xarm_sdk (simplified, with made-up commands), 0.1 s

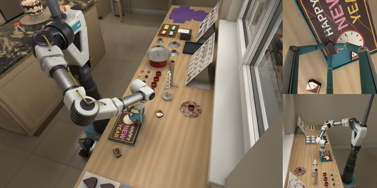R 423 -138 31, -6 -11 -99, -60 80 -5, 33, tips 0 -23 199, 20 12 200, -20 11 200. Base. Camera 703 -763 1002, -25 65 -72, 95 31 -5
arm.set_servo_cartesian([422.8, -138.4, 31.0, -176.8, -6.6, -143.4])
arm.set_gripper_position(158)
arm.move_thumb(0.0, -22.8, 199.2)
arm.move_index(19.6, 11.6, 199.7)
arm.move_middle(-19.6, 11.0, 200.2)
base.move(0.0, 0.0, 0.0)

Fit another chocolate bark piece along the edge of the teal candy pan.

arm.set_servo_cartesian([422.7, -138.6, 30.2, -176.8, -6.6, -143.4])
arm.set_gripper_position(168)
arm.move_thumb(0.0, -23.0, 199.4)
arm.move_index(20.2, 12.5, 199.5)
arm.move_middle(-20.0, 11.9, 199.9)
base.move(0.0, 0.1, 0.0)
